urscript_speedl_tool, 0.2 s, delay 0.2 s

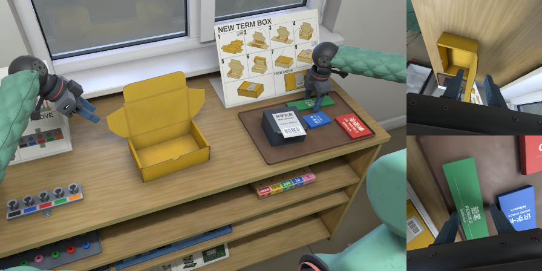R 415 876 1032, 0 100 0, 27 0 -96, 58. L -311 692 762, 52 82 23, -43 2 90, 40. Base. Camera 901, 1 72 70, 100 -1 0

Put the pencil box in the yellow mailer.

speedl(in_tool([-0.001, -0.006, 0.009, 0.00, 0.00, 0.00]), a=5) # right
rq_move(120) # right
speedl(in_tool([0.000, 0.000, 0.000, 0.00, 0.00, 0.00]), a=5) # left
rq_move(162) # left
set_base([0.000, 0.000, 0.00])
